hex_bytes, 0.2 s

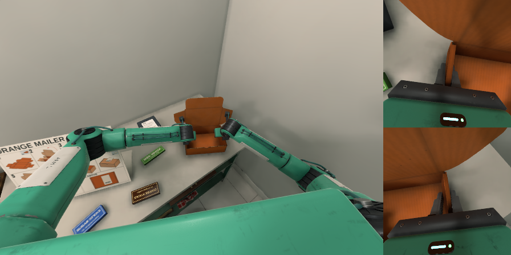R 182 634 498, -2 87 50, 99 -4 10, 19. L -39 648 478, -6 87 50, 100 2 9, 9. Base. Head -9 49. Camera 673, 0 75 66, 100 0 0

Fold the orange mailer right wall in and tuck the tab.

7FF8048018017F1814FD0800800800800800800FFF8007FF7FD800800
